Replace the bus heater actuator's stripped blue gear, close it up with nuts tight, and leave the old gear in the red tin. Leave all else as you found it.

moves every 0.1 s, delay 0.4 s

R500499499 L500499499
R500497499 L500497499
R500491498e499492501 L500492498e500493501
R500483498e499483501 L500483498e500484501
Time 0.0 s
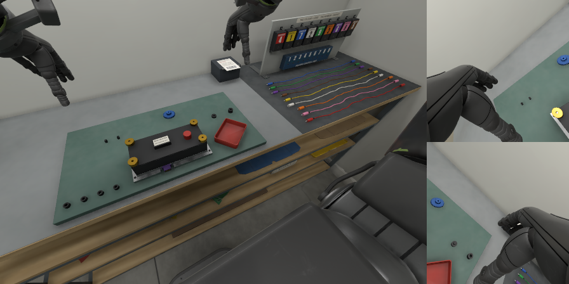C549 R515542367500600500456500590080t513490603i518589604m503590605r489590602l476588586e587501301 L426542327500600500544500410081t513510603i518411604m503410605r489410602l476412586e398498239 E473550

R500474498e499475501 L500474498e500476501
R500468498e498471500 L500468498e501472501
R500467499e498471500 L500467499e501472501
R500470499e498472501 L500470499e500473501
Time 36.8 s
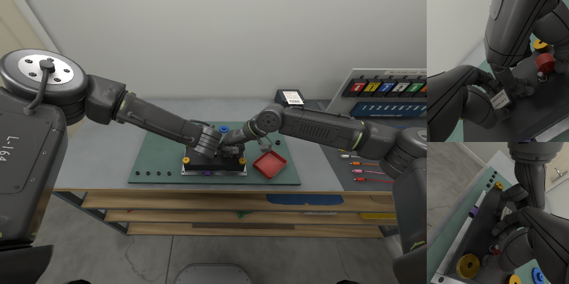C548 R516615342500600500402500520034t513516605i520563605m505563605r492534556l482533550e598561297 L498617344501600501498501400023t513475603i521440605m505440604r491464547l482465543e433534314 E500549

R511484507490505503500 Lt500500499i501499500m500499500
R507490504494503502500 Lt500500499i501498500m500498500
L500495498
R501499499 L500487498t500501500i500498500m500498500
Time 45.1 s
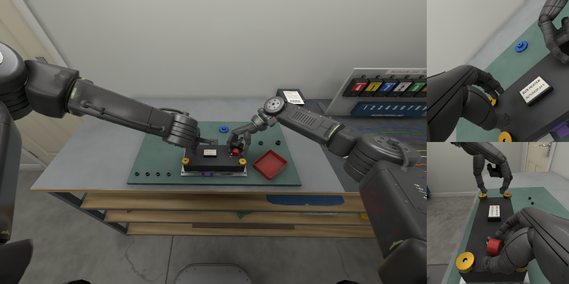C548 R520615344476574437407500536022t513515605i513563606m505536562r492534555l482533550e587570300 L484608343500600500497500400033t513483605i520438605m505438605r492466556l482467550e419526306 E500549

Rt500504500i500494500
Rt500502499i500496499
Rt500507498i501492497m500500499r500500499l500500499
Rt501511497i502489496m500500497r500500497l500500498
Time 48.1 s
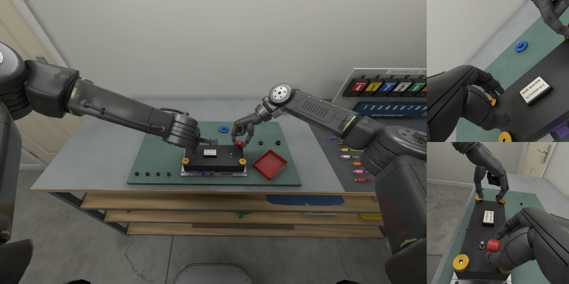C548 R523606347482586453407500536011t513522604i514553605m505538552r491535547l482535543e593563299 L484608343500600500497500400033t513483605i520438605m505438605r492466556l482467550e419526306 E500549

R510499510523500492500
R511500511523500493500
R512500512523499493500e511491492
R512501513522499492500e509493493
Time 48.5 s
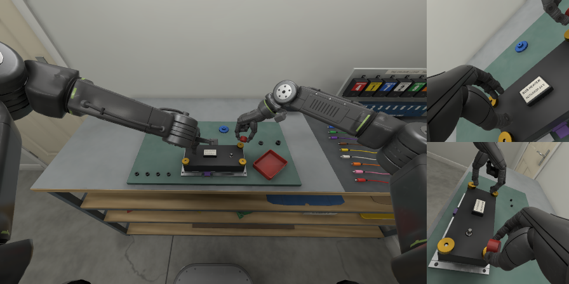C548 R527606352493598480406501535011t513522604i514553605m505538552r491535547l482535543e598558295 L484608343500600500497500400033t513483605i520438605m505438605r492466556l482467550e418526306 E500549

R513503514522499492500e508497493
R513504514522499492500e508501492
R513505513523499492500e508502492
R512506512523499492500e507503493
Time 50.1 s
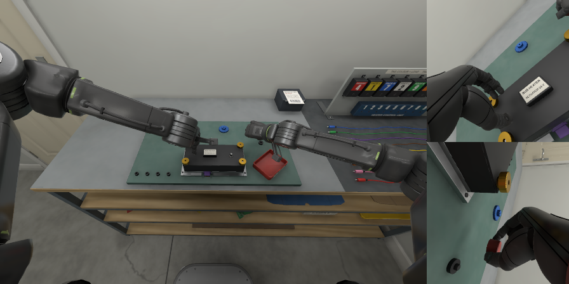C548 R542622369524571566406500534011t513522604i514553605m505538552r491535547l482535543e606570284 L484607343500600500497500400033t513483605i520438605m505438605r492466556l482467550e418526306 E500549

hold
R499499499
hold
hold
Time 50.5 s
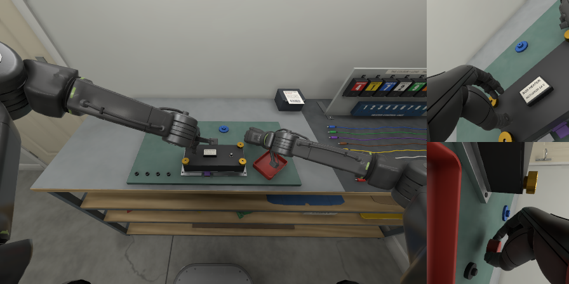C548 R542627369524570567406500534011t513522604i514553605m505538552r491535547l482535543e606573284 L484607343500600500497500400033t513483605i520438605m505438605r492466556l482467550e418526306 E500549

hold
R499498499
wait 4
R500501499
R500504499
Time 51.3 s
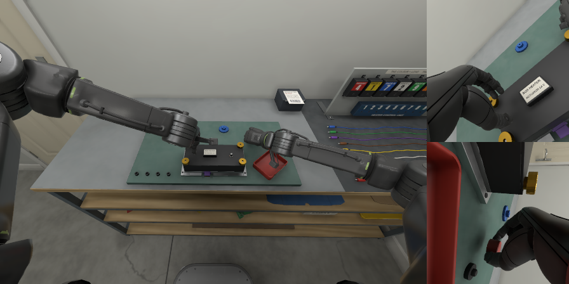C548 R542627369524570567406500534011t513522604i514553605m505538552r491535547l482535543e605573284 L484607343500600500497500400033t513483605i520438605m505438605r492466556l482467550e418526306 E500549

R499506499
R499506499t502512497i500491497r500501499
R499506500
R500505500
R500504499
hold
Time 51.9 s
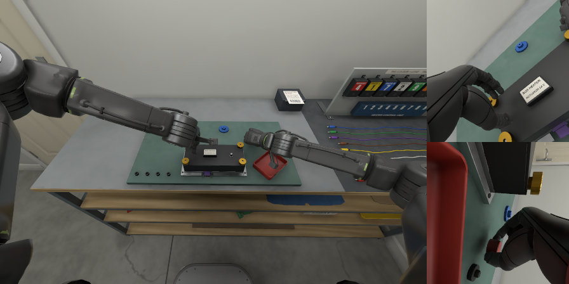C548 R542629369524570567406500534011t513522604i513553605m505538552r491535547l482535542e605574284 L484607343500600500497500400033t513483605i520438605m505438605r492466556l482467550e418526306 E500549

hold
hold
hold
R499500499t501508498i501493498
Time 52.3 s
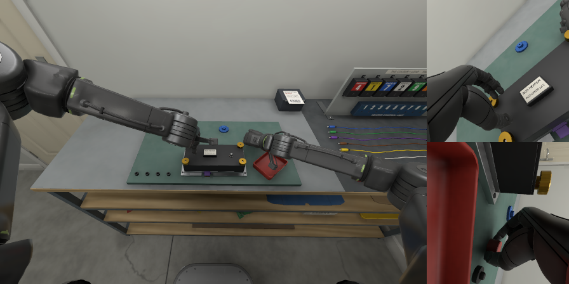C548 R542630369524570567406500534010t514522604i513554605m505538552r491536547l482535542e605575284 L484607343500600500497500400033t513483605i520438605m505438605r492466556l482467550e418526306 E500549

Rt500503500i500498500
Rt500499500i500501500
Rt500499500i500501500
Rt500498500i500501500
Rt500498500i500502500
Rt500494500i500506500m500500502r500499501l500499501
Rt499495500i500507500m500499505l501498502
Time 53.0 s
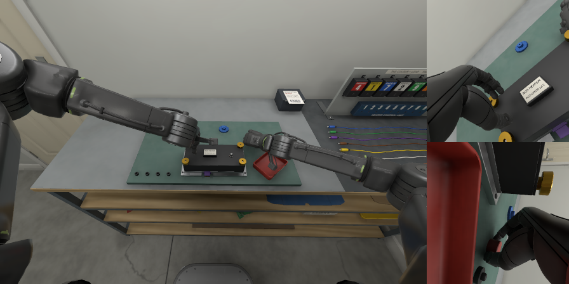C548 R542631369524570567406500534012t514521605i512555605m505538552r491536547l482535542e605575284 L484607343500600500497500400033t513483605i520438605m505438605r492466556l482467550e418526306 E500549

Rt499497500m500498506r500500504l500499504
Rm500499506r500499504l500499503
Rm500500505r500499506l500499505
hold
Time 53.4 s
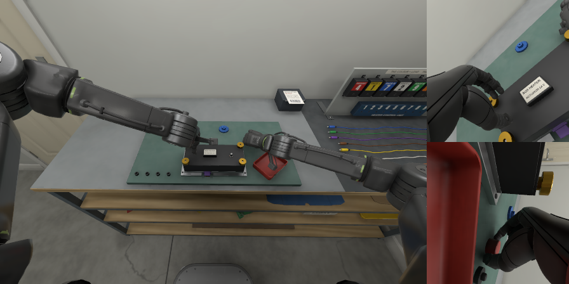C548 R542631369524570567406500534020t514516605i513560605m505537554r492535547l482534543e605575284 L484607343500600500497500400033t513483605i520438605m505438605r492466556l482467550e418526306 E500549

R500498499r500500504l501500503
R500492499m500500501r500500502
R500484499499501500500t500499500i500501500
R499475500494504502500
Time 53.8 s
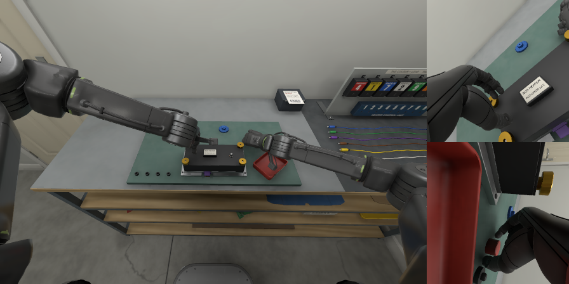C548 R542631369524570567406500534021t513516604i513563605m505536561r492534553l482533548e605575284 L484607343500600500497500400033t513483605i520438605m505438605r492466556l482467550e418526306 E500549

R499469500489508505500t500498500i500501500
R498468499485511507500i500501500
R497469498484514509500i500501500e497476511
R496473497484517510500i500501500
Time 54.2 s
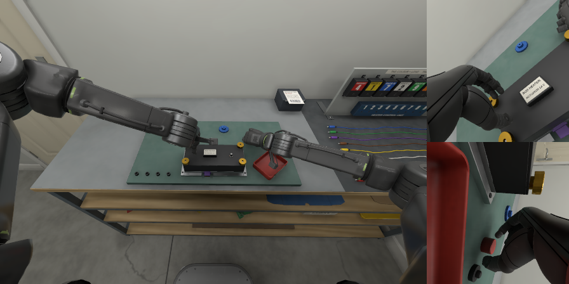C548 R542628369524571567406500534022t513515605i513564605m505536562r492534555l482533550e605574284 L484607343500600500497500400033t513483605i520438605m505438605r492466556l482467550e418526306 E500549

R497476496484519511500t500499500i500501500
R497479495484520511500i500501500
R497480494484520512500t500498500i500501500
R496481493485520511500i500501500
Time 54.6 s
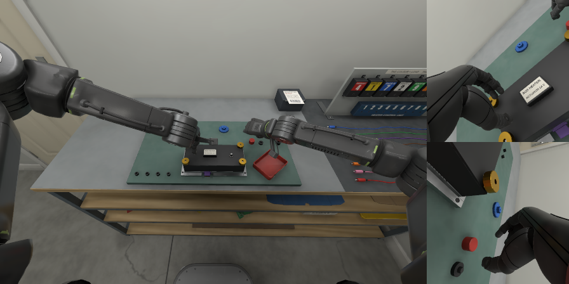C548 R541618369525582551411499546024t513514604i513565605m505536562r492534555l482533550e605566287 L484607343500600500497500400033t513483605i520438605m505438605r492466556l482467550e418526306 E500549

R495482493485521512500i500502500
R494484491488524512500i500501500
R493486489490527512500t500499500i500501500
R492489487492530512500i500501500
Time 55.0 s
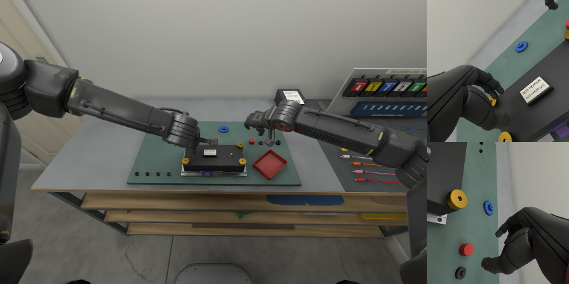C548 R540611366522594526427498568026t513512605i513566605m505536562r492534555l482533550e604562290 L484608343500600500497500400033t513483605i520438605m505438605r492466556l482467550e418526306 E500549

R491491485494532512500t500499500e495502504
R490493485495532512500t500499500e495502504
R491494486496529511500e495502504
R493496490497520508500
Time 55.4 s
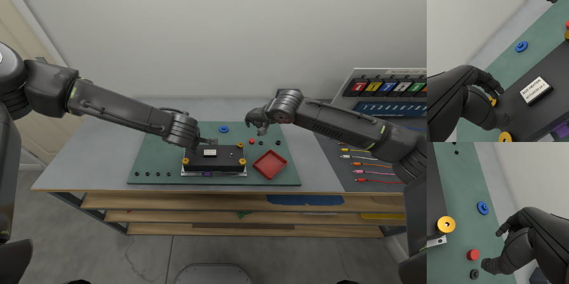C548 R538606362513599508451499587027t513512605i512567605m505536562r492534555l482533550e603561291 L484608343500600500497500400033t513483605i520438605m505438605r492466556l482467550e418526306 E500549

hold
R499499497499504501500
hold
R500499499
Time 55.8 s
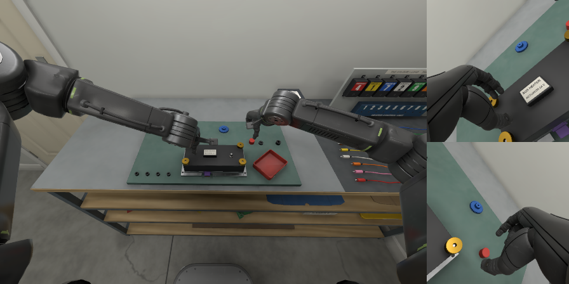C548 R535605358502600501480499598028t513511605i512568605m505536562r492534555l482533550e602562292 L484607343500600500497500400033t513483605i520438605m505438605r492466556l482467550e418526306 E500549

hold
Rt500499500i500502500m500500501
Rt500495501i502507501m499501510
Rt500487500i504514500m499511528
Rt500482499i505516499m499535539
Rt500484498i506514498m501547531
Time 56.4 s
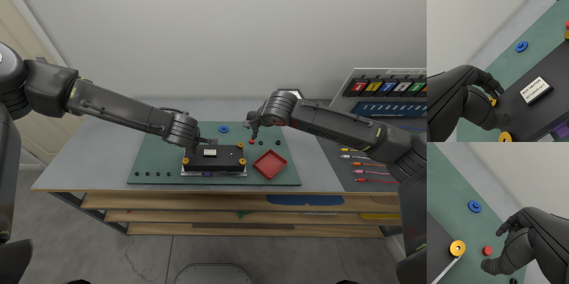C548 R534604357500600500485500599028t513511605i512568605m505536562r492534555l482533550e601562292 L484607343500600500497500400033t513483605i520438605m505438605r492466556l482467550e418526306 E500549

Rm501543515
Rm501525503
hold
hold
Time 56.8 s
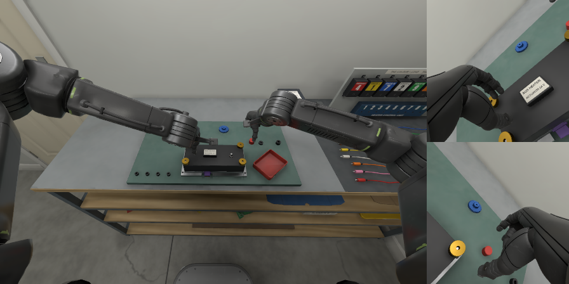C548 R534604358500600500485500599051t513500605i516581606m504546590r492534555l482533550e601562292 L484607343500600500497500400033t513483605i520438605m505438605r492466556l482467550e418526306 E500549

hold
hold
hold
hold
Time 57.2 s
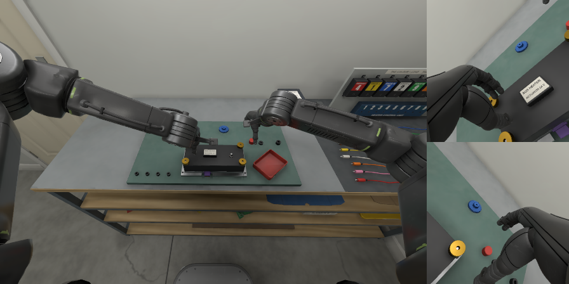C548 R534604358500600500485500599080t512490603i520589604m505589605r492534555l482533550e601562292 L484607343500600500497500400033t513483605i520438605m505438605r492466556l482467550e418526306 E500549

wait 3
R499494498500502500500t500504501i500496501m500495500 L499494498500504500500
R498489498500506500500t500509502i500495501m500498500e498489504 L498489497500510500500
R496490497500514500500t500506501i500495501e493483509 L497490496500521500500
R494496495500522500500t500506500i500494500m500495500e487481513 L494495494500531500500e470505487
R493501494500528500500m500495500e482479516 L493499493500539500500e465511485
R492503494500530500500t500504500i500495500e477468519 L492501492500542499500e463517484
R492504495500530500500m500495500e471455520 L493502492500543499500e467518485
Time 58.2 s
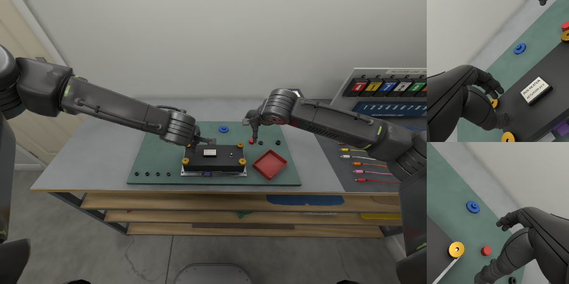C548 R534602357500600500492500600077t513496605i520584605m505587605r492534555l482533550e600559293 L484605343500600500486500401033t513483605i520438605m505438605r492466556l482467550e415524304 E500549

R493503495500530500500t500504500i500496500m500495500e465446519 L493502492500543499500e473517487
R495503495500531500500m500495500e460446517 L493502492500544499500e479517489
R496502495500531499500t500505500i500495500m500495500e456451514 L494501493500544499500e484517493
R496502495500531499500m500495500e453458512 L494501494501543499500
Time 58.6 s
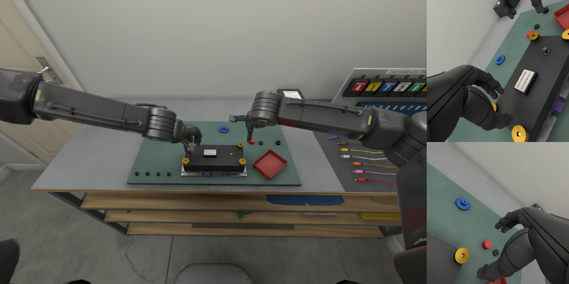C548 R531603356499600500524501597067t513500604i520578605m505582605r492534555l482533550e594550299 L482606340499600499443499418033t513483605i520438605m505438605r492466556l482467550e404529299 E500549

R496502495500531499500t500505500i500495500m500495500e452466510 L494501494501543499500
R495503495500531500500m500495500e453472507 L495501492501544499500
R495503494500531500500t500504500m500498500e454478505 L495501491500545499500
R494503494500531500500t500508500i500496500m500496499r500500498l500500499e455483504 L495501491500545499500
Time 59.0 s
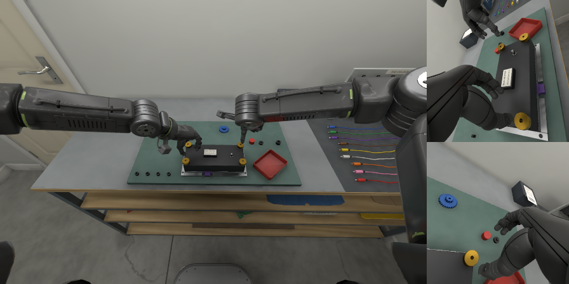C548 R530605354500600499557501582056t513505604i520573605m505575605r492534555l482533550e581533304 L479606338499600499411499455033t513483605i520438605m505438605r492466556l482467550e398534297 E500549

R494503494500531499500t500504500i500495500m500496500r500499500l500500501e456487503 L495501492500544499500
R495504495500530499500t500504500i500495500m500495500r500500501e458491502 L495501492500544499500
R495504495500530500500t500504500i500495500m500495500r500500501l500500501e460495501 L496502492500544499500
R496505496500530500500m500495500e463498500 L497504494500544500500
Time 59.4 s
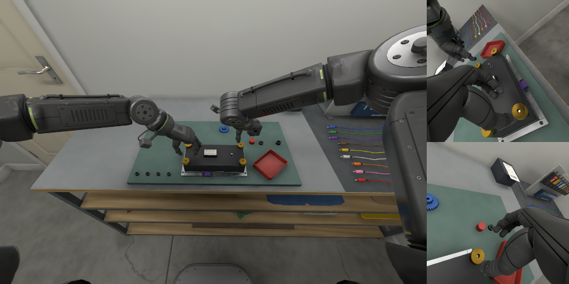C548 R528606353499600500580501560049t513509604i520570605m505571605r492534555l482533550e569525306 L478607336499600500400499498033t513483605i520438605m505438605r492466556l482467550e396541297 E500549

R497505496500529500500i500498500m500499500e467501500 L498505495500541500500
R499503498500521500500t500507499i500496500m500496500r500500498l500500498e477502500 L499503497500529500500e522502514
Rt500501500i500499500m500499500r500500499l500500499
Rt500499500r500500501l501500500
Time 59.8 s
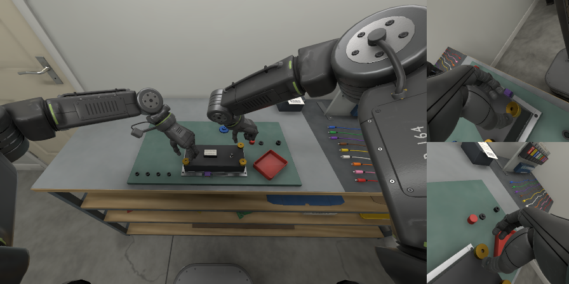C548 R526608351500600500597500524035t513516605i520563605m505564605r492534556l482533550e552521307 L475608334500600500415500553033t513483605i520438605m505438605r492466556l482467550e402548302 E500549

Rr500500501l500500501
R501500498i500501500 L501500499
hold
hold
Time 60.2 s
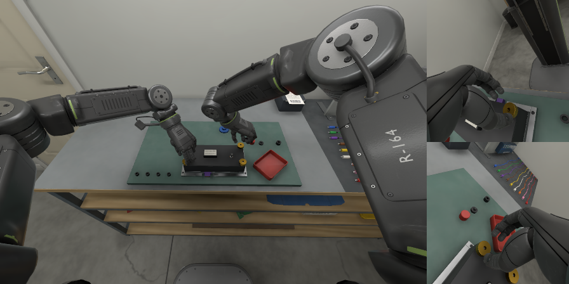C548 R525609351500600500600500506030t513519604i520561605m505562605r492534554l482533549e547521307 L475609333501600500431501572033t513483605i520438605m505438605r492466556l482467550e407549304 E500549

hold
R502500498 L501500499
R503500498 L502500499
hold
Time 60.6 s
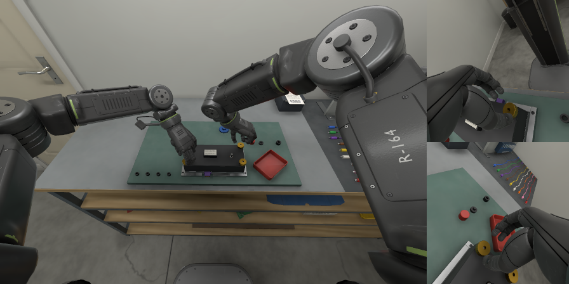C548 R525609351500600500600500506033t513517604i520562605m505562605r492534555l482533550e547521307 L475609333501600500431500572033t513483605i520438605m505438605r492466556l482467550e407549305 E500549

R502500499
hold
hold
hold
R500504500 L500503499500501501500
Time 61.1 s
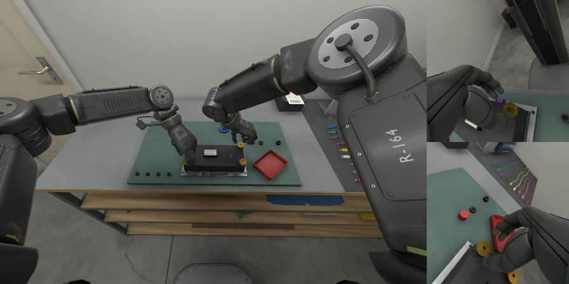C548 R526609351500600500600500506033t513517604i520562605m505562605r492534555l482533550e547521307 L475609334501600500431500572033t513483605i520438605m505438605r492466556l482467550e408549305 E500549

R499508500 L500507500
R499510500501500500500 L501510500
R499510500 L501510500
R500509500 L501509499
R500508500 L501508499
R500507499e500511504 L501507499
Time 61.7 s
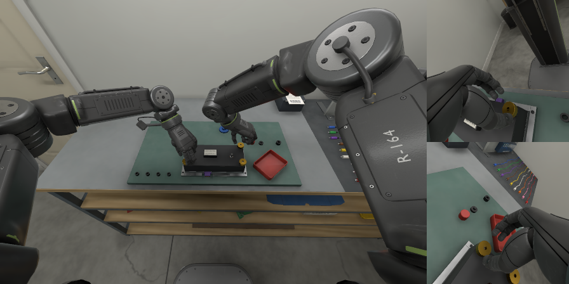C548 R526610351500600500600500506033t513517604i520562605m505562605r492534555l482533550e547522308 L475610334500600500431500573033t513483605i520438605m505438605r492466556l482467550e408549305 E500549

R500507499t500503500i500497500m500497500 L501506499t500496500i500503500m500503500
Rt500505500i500495500m500495500 L501504499t500494500i500505500m500505500
Ri500495500 Lt500494500i500505500m500505500
Rt500504500i500495500m500495500 Lt500495500i500505500m500505500
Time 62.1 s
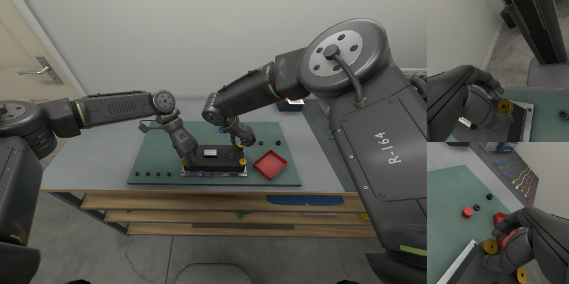C548 R525614351500600500600500506033t513517604i520562605m505562605r492534555l482533550e546525308 L475614334500600500431500573033t513483605i520438605m505438605r492466556l482467550e409552306 E500549

Rt500504500i500501500m500495500 Lt500500499i500505500m500505500
Rt500504500i500501500m501500500 Li500505500m500505500
Rt500504500m500501500 Li500505500m500500499
Rt500502499i500496499m500497499 Li500506500m500499500
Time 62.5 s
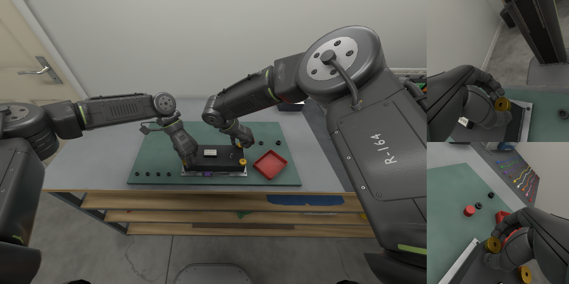C548 R525616351500600500600500506025t513521604i520559605m505558605r492534555l482533550e546526309 L475616334500600500431500573025t513479605i520442605m505442605r492466556l482467550e409552306 E500549

Rt500507498i499493499m500493498r500500498l501500498 Lt500495499i500502499m500503499
Rt501512496i499491498m500490497 Lt501490498i499504498m500506498r500500498l500500498
Rt501509498i499494499m500493498r500500497 Li499503498l501500498
R500499499500499500500l501500498 L500499499500499500500t501490498i499504498r500500497
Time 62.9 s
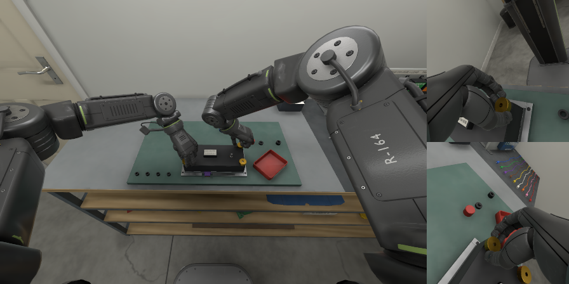C548 R525616352500600500600500506022t513524605i520559606m505558606r492534555l482533550e546526309 L476616334500600500431500573022t513481604i520447606m505445605r492466556l482467550e409552306 E500549

R500499499500495500500r500500498 L500499499500495500500t501490498i499505499l501500498
R500499499500481500500t501510497r500500498l500500498 L500499499500481500500r500500498e488497493
R500499499500466500500t501509498r500500498l500500498 L500499499501465500500r500500498l500500498
R500499498500453499500r500500498e529493498 L500499499501450500500i499505498r500500498l500500498e469489480
R500500498500445500500r500500498l500500498e547502499 L500499499500442500500t501489498i499506498m499506499r500500498
R500499499500442500500t500510497r500501498e553505498 L500499499500439500500t502488497i499507498m499507498r500500498l500499498
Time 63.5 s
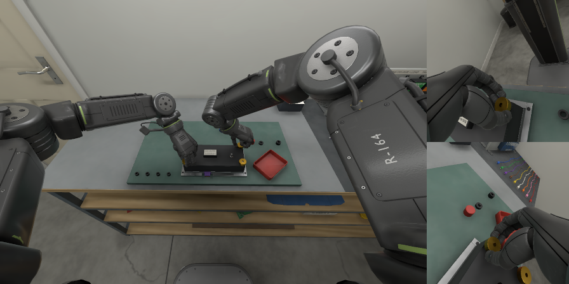C548 R525616351500600500600500508020t513524604i520557605m505556605r492534552l483533547e546526309 L475616334500600500430500572020t513479604i520448605m505446605r492466553l483467548e409552305 E500549

R500500499500442501500t500512496i499493498m500493497l500501498e557508495 L500499499500438500500t502487496i499508497m500509497r500500498
R499500499500446500500t500513496r500501499e559516494 L499499499501443499500r500499498l500499498e493464489
R499499499500450500500r500501499e561526492 L500499497501449498500t502488497e494481491
R499499499501453500500l500501499e561533488 L501500496500452498500l500499499e489511492
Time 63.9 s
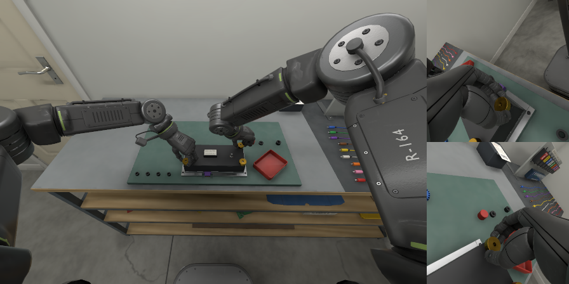C548 R526616352501600500585499552019t514524604i520557605m505556605r492533550l482533545e554523308 L476616334499600500405499531019t512478604i520447605m505445605r492467551l482467546e400549300 E500549

R499499499501450501500e558531484 L500500497500448499500e491531493
R499499499500445501500e553527480 L500499498501441499500t504487497i498507498r500499499
R500499499500441500500r499501499e543519480 L499498499502436500500
R500500498500441500500t501511497i499496499m500494498e530513484 L499498500503435500500e523517521
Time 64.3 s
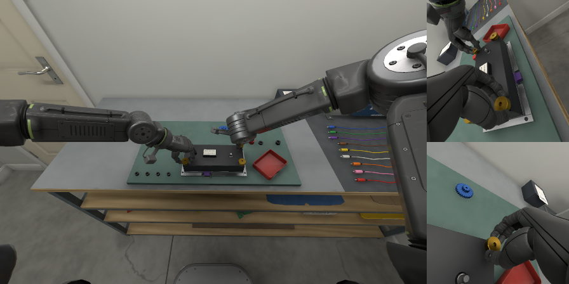C548 R525616352501600499537500593019t514525604i520557605m505556605r492535548l482534543e573528306 L475616334498600500407498465018t512477604i521447605m506445605r492466548l482466544e395539296 E500549

R499499498501445500500t501512497i499495499m500493498e519507489 L498499500503440500500t503490497m499512495r499499499e533501526
R499499498501449501500t501513496i499494499e509503494 L498499499502446500500e542486530
R499499499501452501500 L499499498501449500500e553466531
R499499500501453501500m500492497 L499499498501450501500e565449529
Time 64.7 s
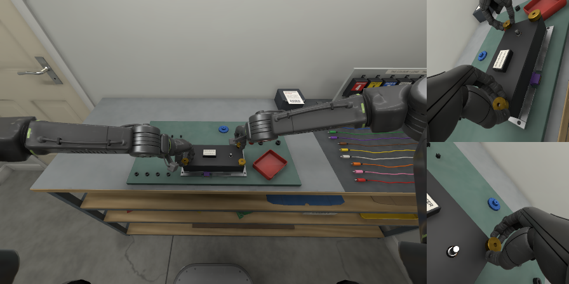C548 R525616351501600499476501597019t513525604i520556605m505556605r492535547l482535543e591536299 L475616334499600498446497416017t512476604i520448605m506443606r492465547l482465543e393548295 E500549

R499499500501452501500 L498499498501448502500e572441523
R499499499500447501500 L498498498501444502500e578447516
R499499498499442501500m500495498 L497498498500440502500e575458509
R498499498499439501500 L498498498500437502500t499490498e569470504
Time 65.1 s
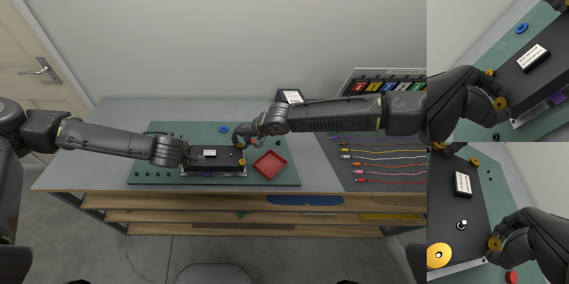C548 R526616351502600500420502560019t513524604i520556605m505555605r491536547l482535543e597540296 L476616334501600499515499401017t514476604i520448605m506444605r491464547l482465543e411540306 E500549

R498499497499439501500t497513496 L498498497500436502500e559481501
R498499497499446501500 L499498497500444501500e546491500
R498499497499456500500e460505519 L500498496500454501500e533495499
R498499497499472500500 L501498496500471500500t497489497m499510497e521500500
